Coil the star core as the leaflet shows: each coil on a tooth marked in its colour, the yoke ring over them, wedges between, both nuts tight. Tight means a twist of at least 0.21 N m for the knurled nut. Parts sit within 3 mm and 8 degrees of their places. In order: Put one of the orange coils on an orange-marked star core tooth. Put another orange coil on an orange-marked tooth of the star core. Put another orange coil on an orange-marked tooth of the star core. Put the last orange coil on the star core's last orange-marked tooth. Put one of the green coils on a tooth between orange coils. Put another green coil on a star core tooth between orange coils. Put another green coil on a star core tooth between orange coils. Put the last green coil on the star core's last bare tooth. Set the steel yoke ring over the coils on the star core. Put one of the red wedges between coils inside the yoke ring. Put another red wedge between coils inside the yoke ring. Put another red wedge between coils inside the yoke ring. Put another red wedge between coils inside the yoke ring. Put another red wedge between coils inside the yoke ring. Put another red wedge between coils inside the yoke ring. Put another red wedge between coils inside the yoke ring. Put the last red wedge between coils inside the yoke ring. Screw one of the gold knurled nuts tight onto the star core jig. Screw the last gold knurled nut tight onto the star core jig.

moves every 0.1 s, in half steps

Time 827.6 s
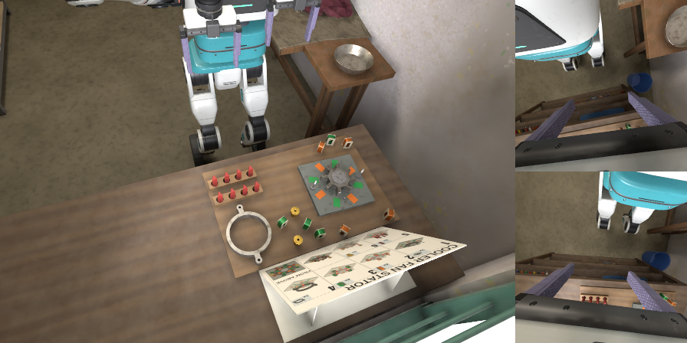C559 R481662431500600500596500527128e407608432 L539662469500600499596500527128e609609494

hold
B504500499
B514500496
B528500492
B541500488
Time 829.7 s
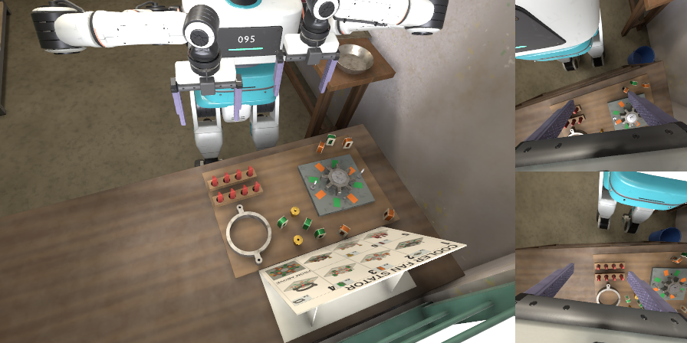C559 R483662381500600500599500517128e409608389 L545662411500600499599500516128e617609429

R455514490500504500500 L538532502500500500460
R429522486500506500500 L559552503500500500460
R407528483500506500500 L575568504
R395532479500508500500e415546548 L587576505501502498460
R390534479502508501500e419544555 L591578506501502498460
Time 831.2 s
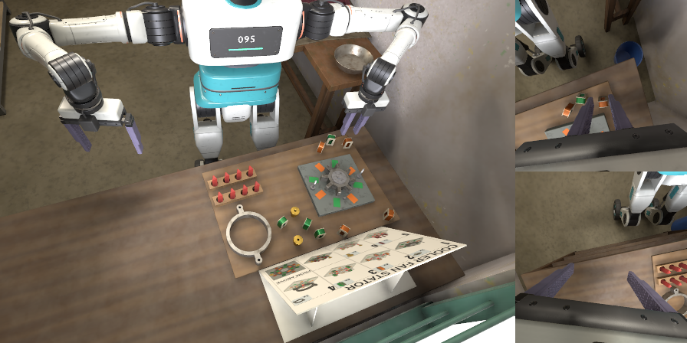C559 R417683368501600500600499499128e369636422 L599710414500600500599500514036e637643479

L500500500
R501500498
L501504498
L502522497500504500500
L505544496500506500500
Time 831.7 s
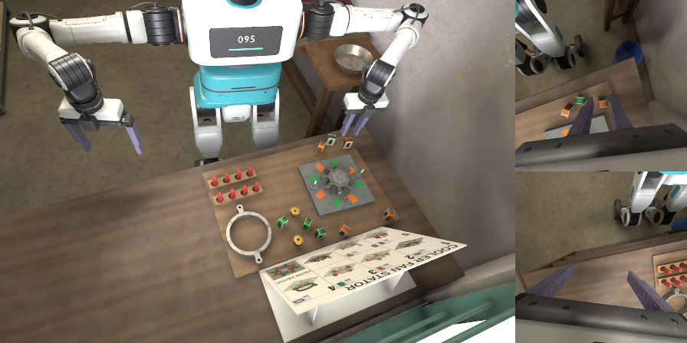C559 R417683367500600500600500499128e369636422 L599712414500600500599500513036e637643479

L504552498500504500500
L501546498
L500528500
hold
hold
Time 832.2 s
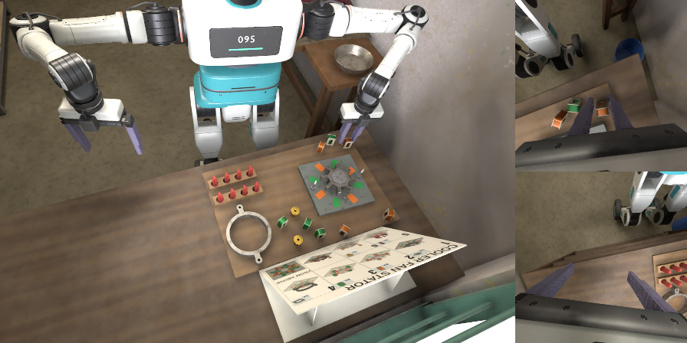C559 R418683367500600500600500499128e369636422 L600722414500600500599500511036e638644478

hold
L500500500500500500464
hold
hold
hold
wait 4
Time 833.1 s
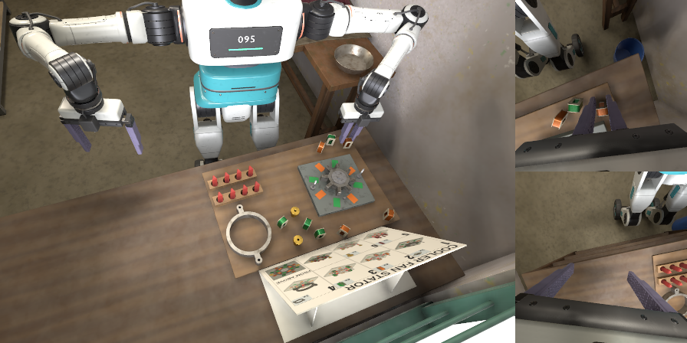C559 R418683367500600500600500499128e369636422 L600722414500600500599500511025e637644478

L498470499
L495438497500498500500
L479426481500488500500
L460430459500474500500
L437452436500462500500e496474392
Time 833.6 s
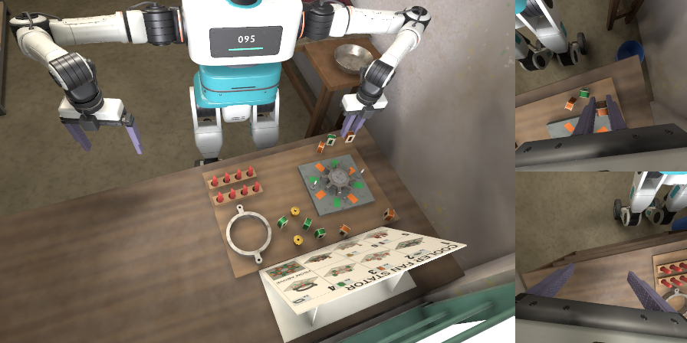C559 R418683367500600500600500499128e369636422 L595707409500600499598500521025e638642471

L421478422502454501500e486468368
L412492416500452500500e472468363
L416498418500454500500
L430502433497462500500
L449508451496470502500
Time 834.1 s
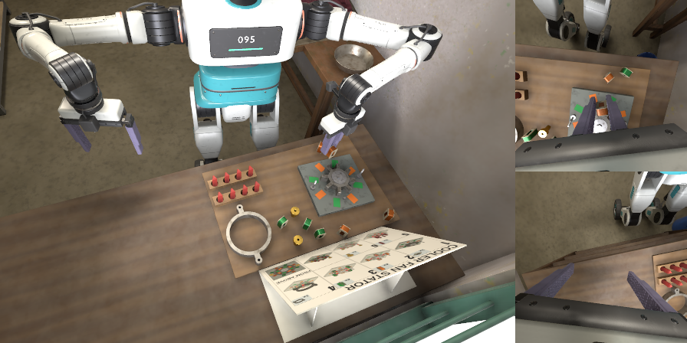C559 R417683367500600500600500499128e369636422 L574704389501600501581498558025e630635437

L472506473
L491502491499496502500
hold
L502500501
hold
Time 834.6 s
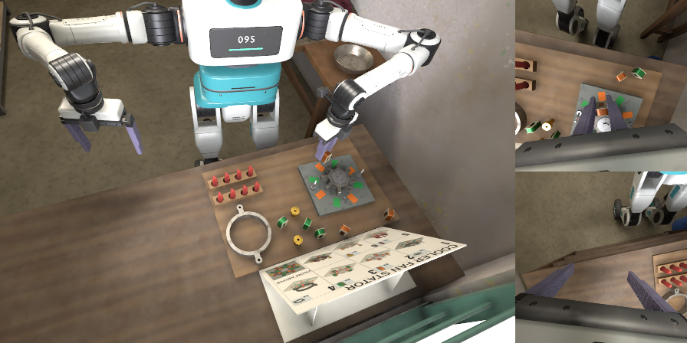C559 R418683367500600500600500499128e369636422 L570705385500600500577500564025e628635433

hold
L501526498
L502550497500502500500
L502556497
L502548497
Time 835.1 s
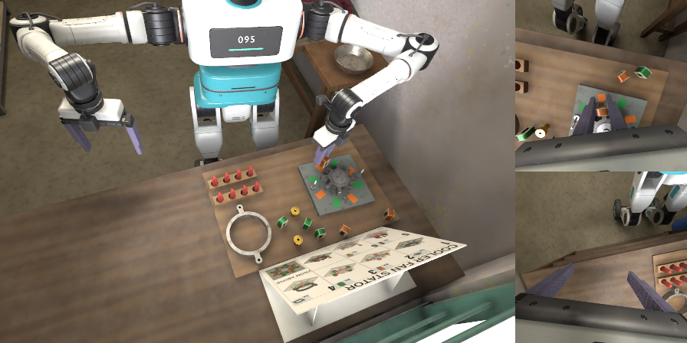C559 R418683367500600500600500499128e369636422 L571713385500600500577500563025e628639433

L509530491
L513510485
L519502479
L519502477
L513502485
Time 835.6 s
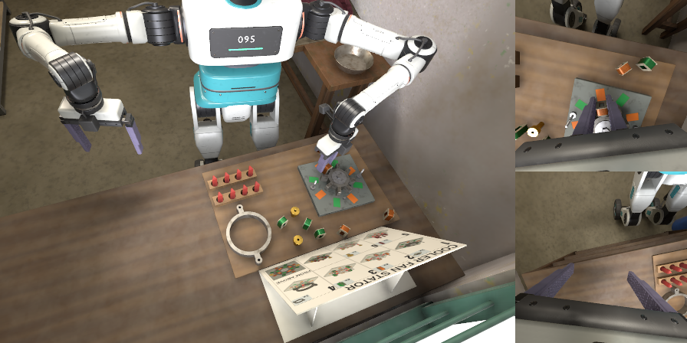C559 R418683367500600500600500499128e369636422 L574717381500600500577500563025e628640432

hold
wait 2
L500502500500500500510
L500502500500500500505
hold
hold
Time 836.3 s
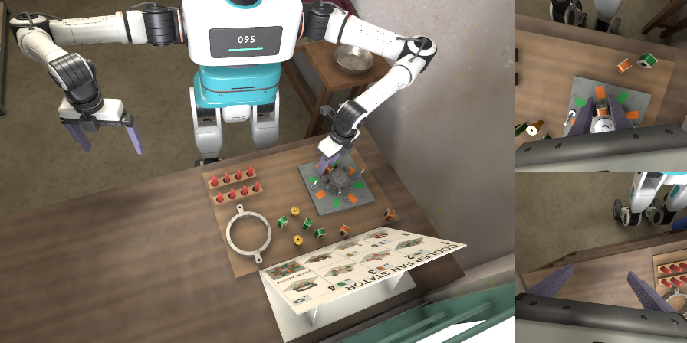C559 R418683367500600500600500499128e369636422 L575717380500600500577500563035e628640432

hold
hold
hold
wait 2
L500472500
L502448504500498500506e501474506
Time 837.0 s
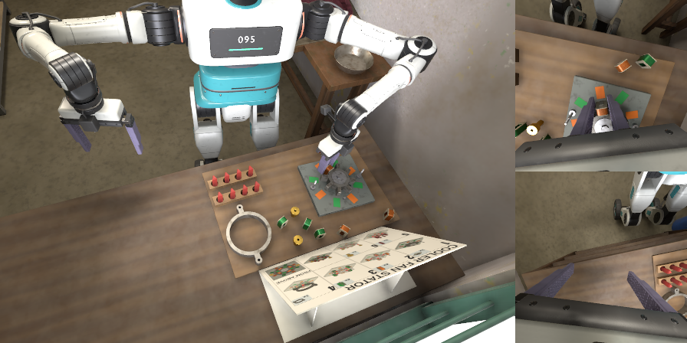C559 R418683367500600500600500499128e369636422 L575717380500600500577500563030e628640432

L506442529500484500500
L512452560501466498500
L515482579500452500500
L517514583502446501500
L515526569503456500500
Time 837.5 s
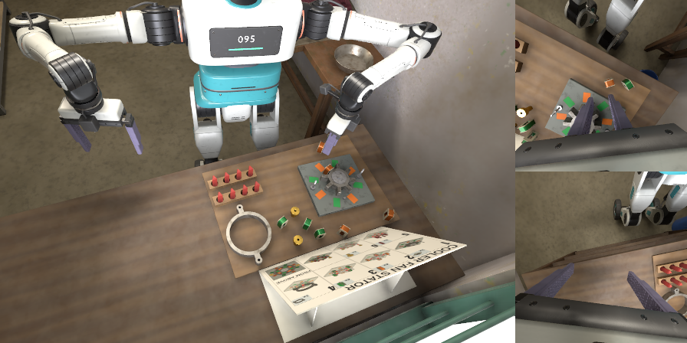C559 R418683367500600500600500499128e369636422 L578707396500600499552501585036e634637446

L510522549503470500500
L504514525502484501500
hold
hold
hold
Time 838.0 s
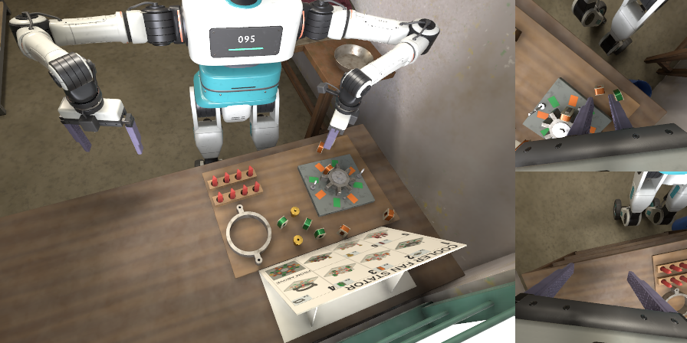C559 R418683367500600500600500499128e369636422 L579710402500600500540500592036e636639452

L497524500
L497548500
L497554500
L499546502
L500528500498502499500
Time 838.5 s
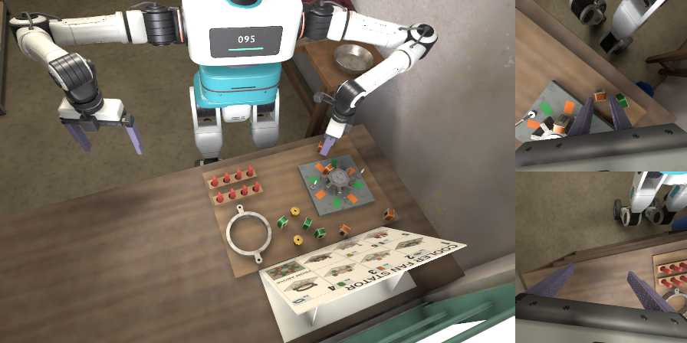C559 R418683367500600500600500499128e369636422 L579721402500600500540500592036e635642450

hold
L500500500500500500500
hold
L500500500500500500464
hold
hold
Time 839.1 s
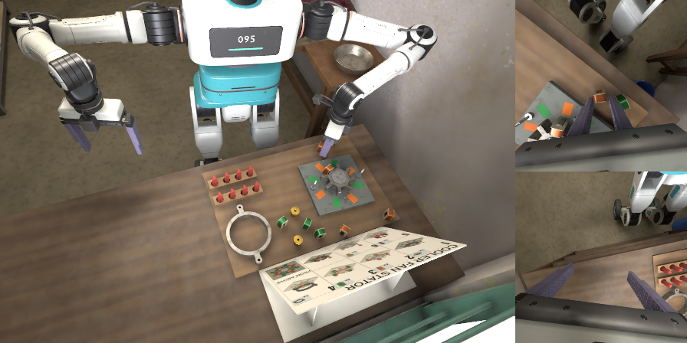C559 R418683367500600500600500499128e369636422 L579722402500600500540500591027e635643450

hold
hold
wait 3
L500472500
Re500502500 L501442498500496500500e501476506
L514426488500480500500
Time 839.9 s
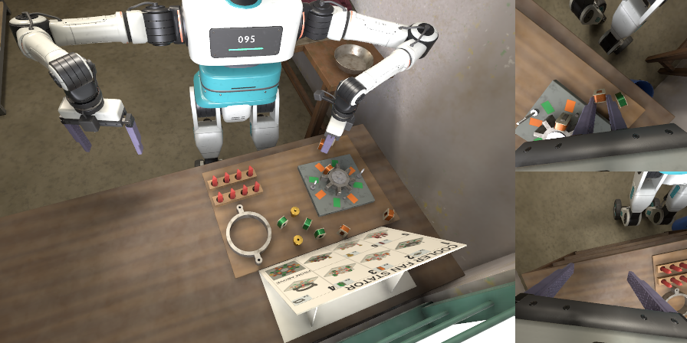C559 R418683367500600500600500499128e369636422 L579718402500600500540500592025e636641451

L526424474500460500500
L542446458500438500500
L557470447501418498500
L563484442501410498500
L560488442501410498500e496490488
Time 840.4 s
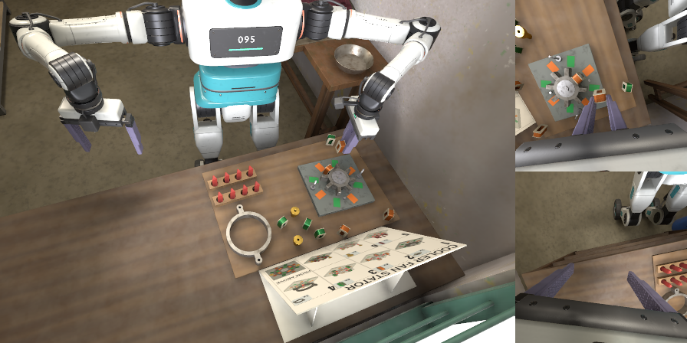C559 R418683367500600500600500499128e369636422 L591703391500600501478499598025e635637451

L553492449498422499500
L543494460497438498500
L526498477498464499500
hold
hold
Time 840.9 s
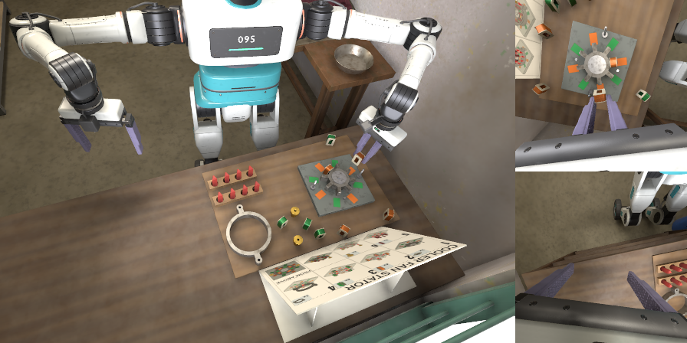C559 R418683367500600500600500499128e369636422 L601702382499600500436499577025e635636449

hold
hold
hold
L498520499
L498542499
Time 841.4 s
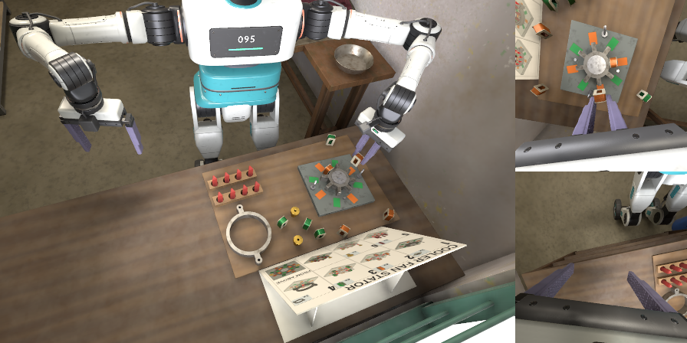C559 R418683367500600500600500499128e369636422 L600705382500600500436500577025e635637449

L500552500
L500552500
L499548502
L498540499
L490522493
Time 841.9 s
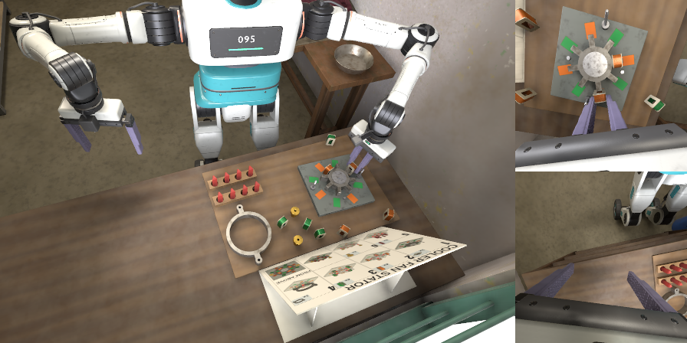C559 R418683367500600500600500499128e369636422 L600717382500600500436500577025e635641448

L483506486
L478500482
L477502481
L486502488
hold
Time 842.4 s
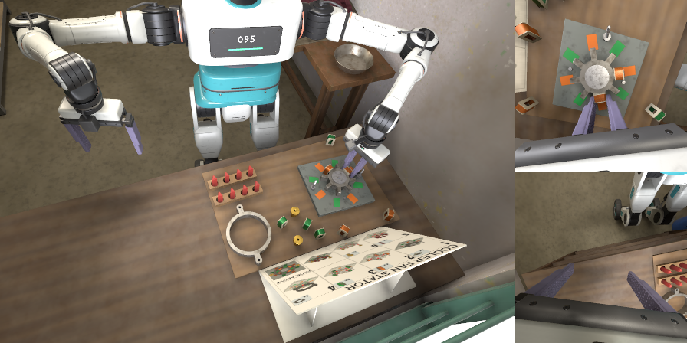C559 R418683367500600500600500499128e369636422 L595717378500600500436500577025e633641443

R500500500 L498502499500500500500
hold
L498502499500500500510
L498502499500500500505
hold
hold
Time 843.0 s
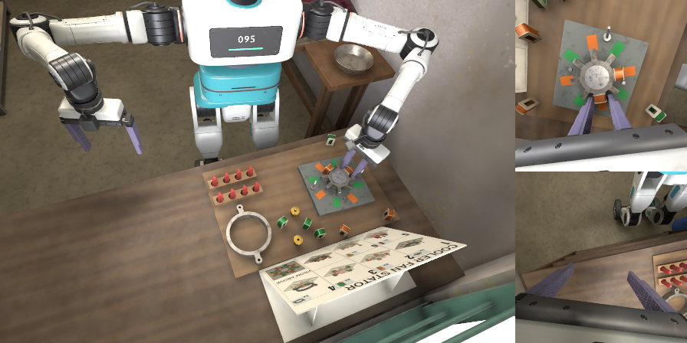C559 R417683367500600500600500499128e369636422 L595718378500600500436500577035e633641442

hold
hold
hold
hold
L502470501e499482502
L504442498500504500506
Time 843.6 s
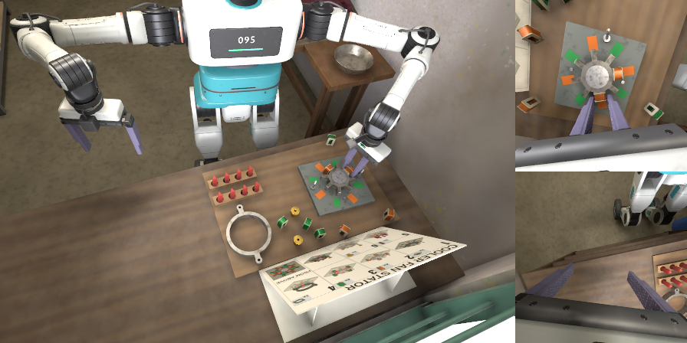C559 R418683367500600500600500499128e369636422 L595713378500600500437500577030e633639442

L517428480500514500500
L533434457500528500500
L553462432500546500500
L567492415500560500500
L574514410500564500500
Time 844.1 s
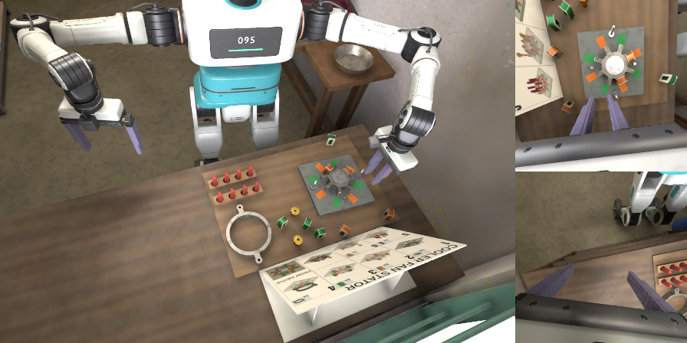C559 R418683367500600500600500499128e369637422 L608703362499600500471499596031e630636436

L574522410498564499500
L571524413498560499500
L565524419498556499500
L552522437497546498500
L537516455498532496500
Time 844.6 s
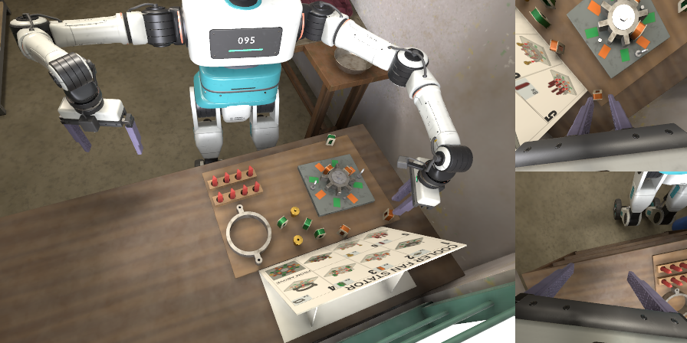C559 R417683367500600500600500499128e369637422 L625708342499600501521499598036e617640417

L520508475498516496500
L507504490
hold
hold
L503522500
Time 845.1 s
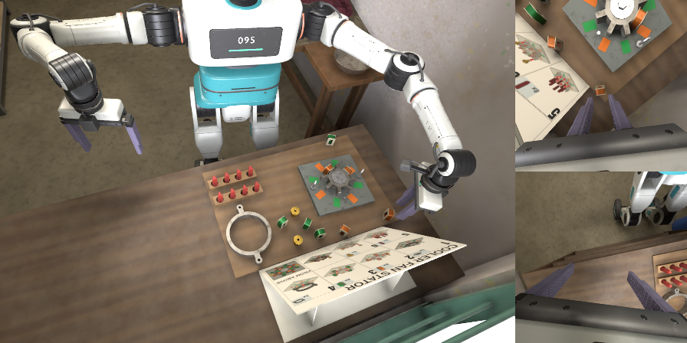C559 R417683367500600500600500499128e369637422 L626709340500600500525500597036e614640414

L503544500
L502552501
L500544500
L500524500
hold
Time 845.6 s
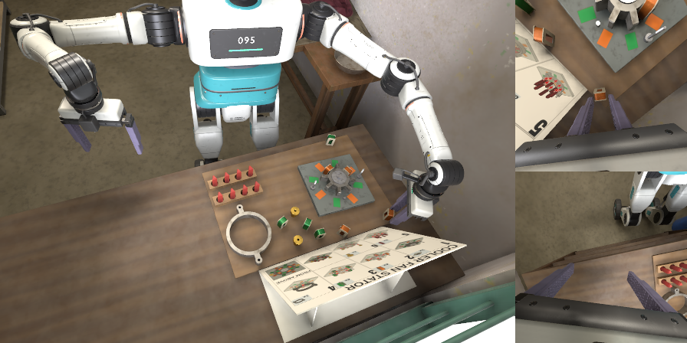C559 R417683367500600500600500499128e369637422 L627719340500600500525500597036e613645413

L500500500
L500500500500500500464
hold
hold
hold
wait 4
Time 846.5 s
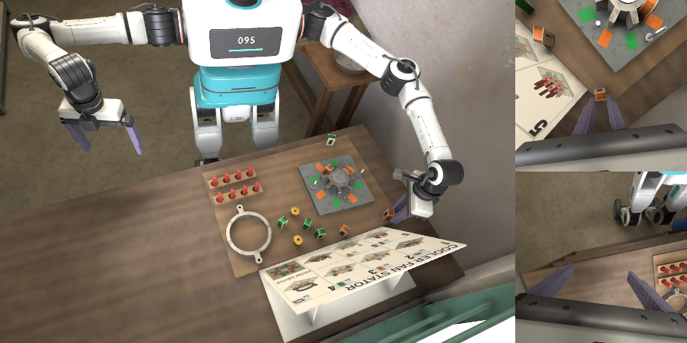C559 R417683367500600500600500499128e369637422 L627720340500600500525500597025e613645413

L500466500
L493434503500502500500
L465426515500520500500
L432438530500542500500e534460539
L406458543502560501500
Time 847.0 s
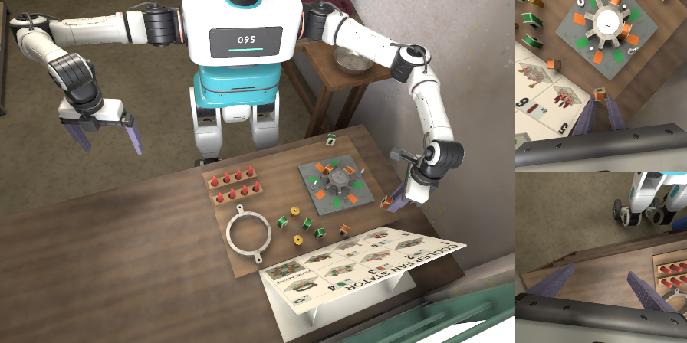C559 R418683367500600500600500499128e369636422 L617704344501600499545500589025e618638418

L392478549500568503500
L404494545500560503500
L427500534503544502500
L460502518503524502500
hold
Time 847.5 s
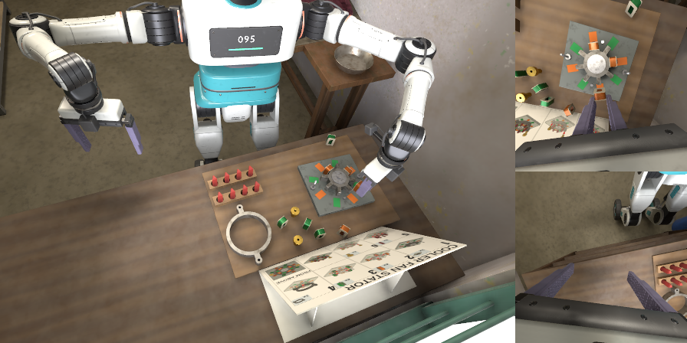C559 R417683367500600500600500499128e369636422 L598703353500600500577500564025e622636424

L499502502
hold
hold
hold
L498526499500502500500
L497550500500504500500
